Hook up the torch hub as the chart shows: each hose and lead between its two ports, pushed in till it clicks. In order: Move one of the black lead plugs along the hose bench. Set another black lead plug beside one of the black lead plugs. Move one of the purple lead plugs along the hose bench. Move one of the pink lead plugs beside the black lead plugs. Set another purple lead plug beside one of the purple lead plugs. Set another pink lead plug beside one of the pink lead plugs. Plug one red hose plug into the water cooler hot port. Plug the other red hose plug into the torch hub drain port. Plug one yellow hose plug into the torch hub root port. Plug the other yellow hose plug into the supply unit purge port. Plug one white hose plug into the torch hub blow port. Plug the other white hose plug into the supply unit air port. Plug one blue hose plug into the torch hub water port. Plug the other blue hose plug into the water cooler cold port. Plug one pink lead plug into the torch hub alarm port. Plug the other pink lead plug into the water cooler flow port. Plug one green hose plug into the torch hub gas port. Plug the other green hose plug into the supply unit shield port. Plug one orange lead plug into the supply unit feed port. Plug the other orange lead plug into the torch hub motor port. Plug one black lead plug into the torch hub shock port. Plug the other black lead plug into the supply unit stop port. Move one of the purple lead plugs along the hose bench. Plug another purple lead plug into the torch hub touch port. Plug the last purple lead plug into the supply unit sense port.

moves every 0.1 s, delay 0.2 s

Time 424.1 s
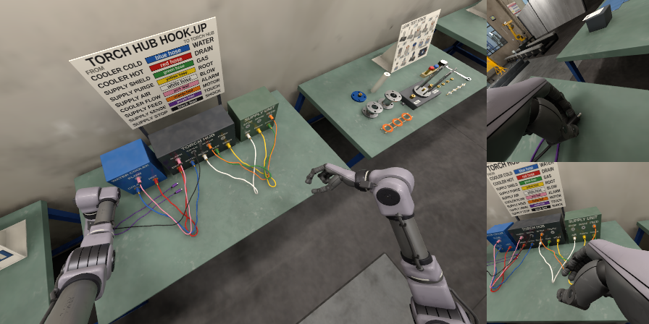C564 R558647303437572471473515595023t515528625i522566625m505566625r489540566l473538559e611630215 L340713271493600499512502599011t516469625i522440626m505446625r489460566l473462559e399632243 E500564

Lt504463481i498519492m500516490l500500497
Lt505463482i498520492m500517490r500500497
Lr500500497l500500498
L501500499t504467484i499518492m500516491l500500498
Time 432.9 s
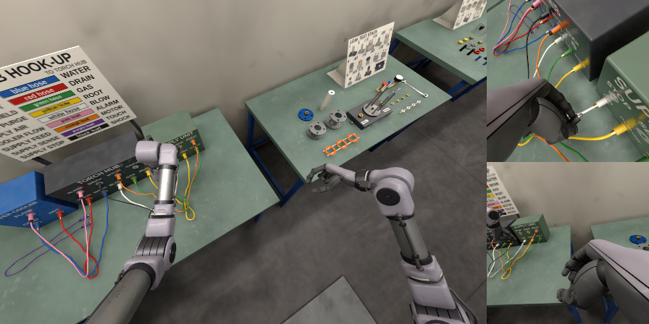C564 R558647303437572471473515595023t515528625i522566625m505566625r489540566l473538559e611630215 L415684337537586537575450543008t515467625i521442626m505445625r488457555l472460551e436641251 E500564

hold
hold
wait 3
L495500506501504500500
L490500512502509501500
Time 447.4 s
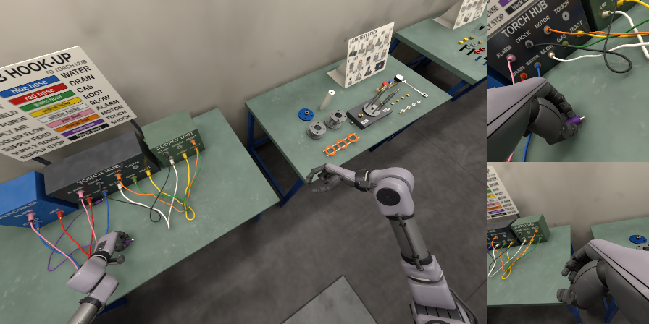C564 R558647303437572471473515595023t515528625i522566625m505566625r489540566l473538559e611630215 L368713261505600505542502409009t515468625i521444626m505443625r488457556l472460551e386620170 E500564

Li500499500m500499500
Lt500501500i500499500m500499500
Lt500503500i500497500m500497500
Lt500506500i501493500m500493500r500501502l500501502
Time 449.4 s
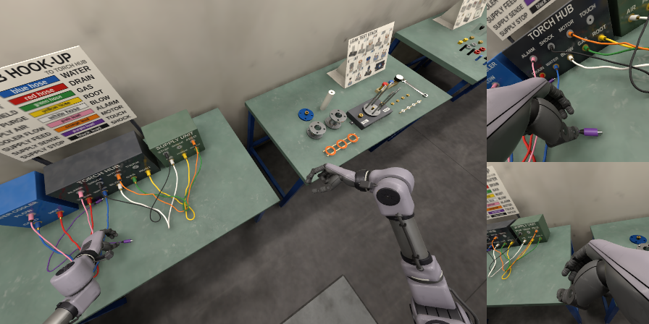C564 R558647303437572471473514595023t515528625i522566625m505566625r489540566l473538559e611630215 L358699261506600508565502424022t515472625i522435625m505434625r489460566l473462559e371603174 E500564

L472494495501478499500
L473495493501478499500
L473496492501477500500
L472497491502477500500
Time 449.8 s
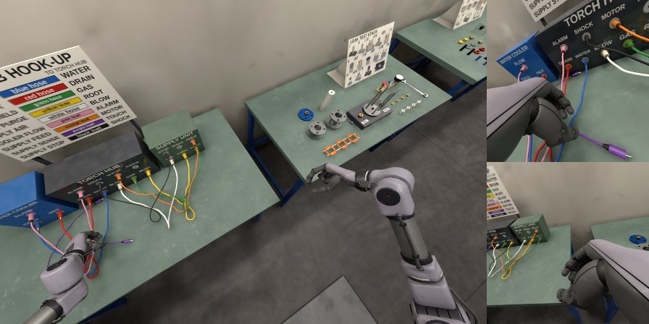C564 R558647303437572471473515595023t515528625i522566625m505566625r489540566l473538559e611630215 L348696260505599511584502446022t515472625i522435625m505434625r489460566l473462559e366596178 E500564

L471497490502478500500
L470497488501479501500
L469498487500480501500
L467498485500481500500
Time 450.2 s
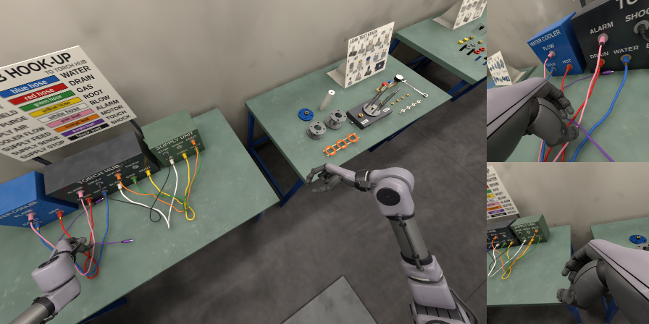C564 R558647303437572471473514595023t515528625i522566625m505566625r489540566l473538559e611630215 L336695255501599515597503476022t515472625i522435625m505434625r489460566l473462559e364593182 E500564

L464498484501481500500
L458499482500483501500
L455501480500486501500
L450503479499490501500
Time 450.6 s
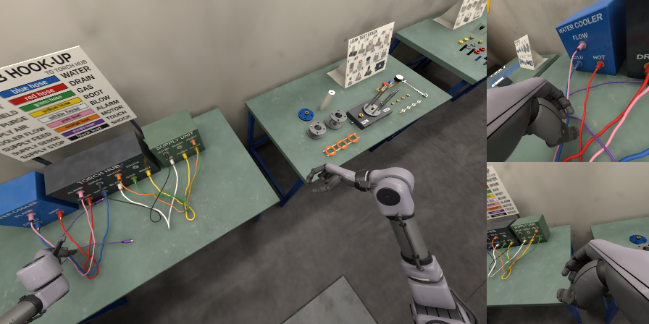C564 R558647303437572471473515595023t515528625i522566625m505566625r489540566l473538559e611630215 L318695248496599515600503505022t515472625i522435625m505434625r489460566l473462559e362590185 E500564

L447505479499493500500
L450509484499496500500
L456513491499497501500
L470515500
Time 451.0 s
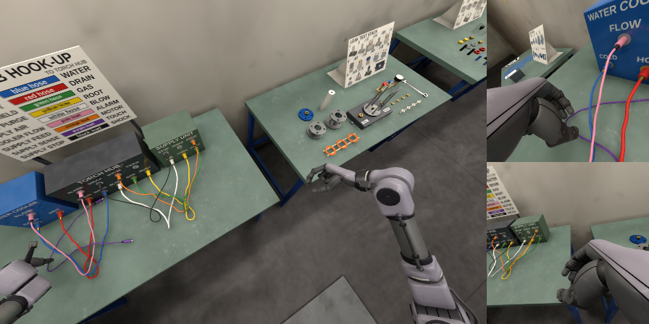C564 R558647303437572471473515595023t515528625i522566625m505566625r489540566l473538559e611630215 L298697240496599514599502514022t515472625i522435625m505434625r489460566l473462559e365599186 E500564

L485513506
L493508505
hold
L500501501
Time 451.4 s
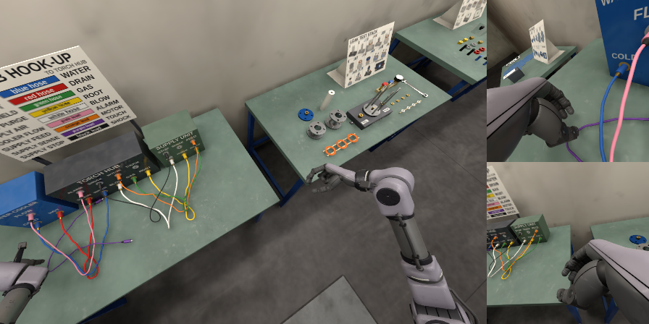C564 R558647303437572471473515595023t515528625i522566625m505566625r489540566l473538559e611630215 L289702241495599513599503516022t515472625i522435625m505434625r489460566l473462559e371613192 E500564

hold
hold
L499508500
L498516499500499500500
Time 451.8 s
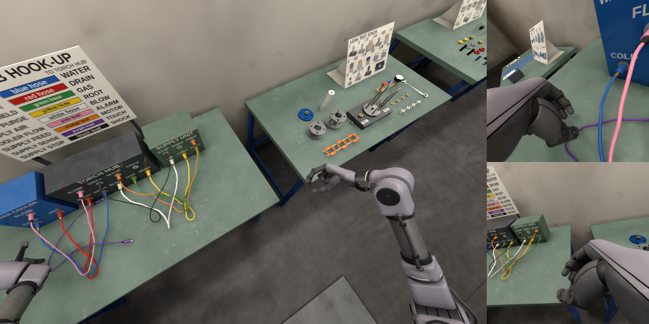C564 R558647303437572471473515595023t515528625i522566625m505566625r489540566l473538559e611630215 L289702241494599513599504516022t515472625i522435625m505434625r489460566l473462559e371613193 E500564

L500522500
L499523500500499500500
L499519500
L501513500
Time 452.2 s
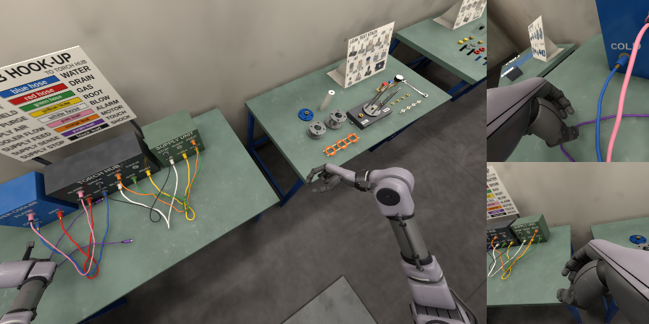C564 R558647303437572471473515595023t515528625i522566625m505566625r489540566l473538559e611630215 L289711241495599513598503517022t515472625i522435625m505434625r489460566l473462559e377622201 E500564

L500506499
L500502499
hold
hold
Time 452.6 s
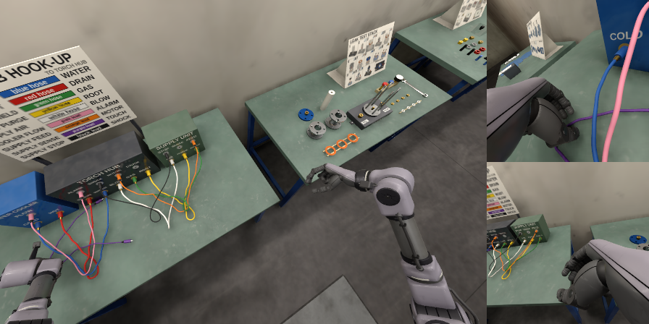C564 R558647303437572471473514595023t515528625i522566625m505566625r489540566l473538559e611630215 L289713241495599513598503517023t515473625i522435625m505434625r489460566l473462559e379625206 E500564

Lt500497499m500501500
Lt500494499i500503500m500505500
hold
Lt500496500i500503500
Lt500497500i500504500m500504500
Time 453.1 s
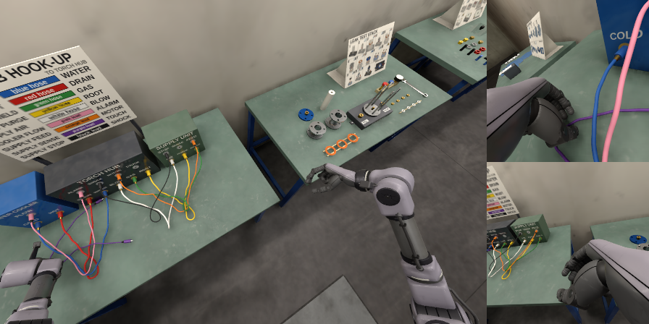C564 R558647303437572471473515595023t515528625i522566625m505566625r489540566l473538559e611630215 L289713241494599513598503517016t515468624i522437625m505438625r489460566l473462559e379625206 E500564

Lm500504500
Lt500497500i500504500m500504500
Lt500497500i500504500m500504500
Lt500497500i500504500m500504500
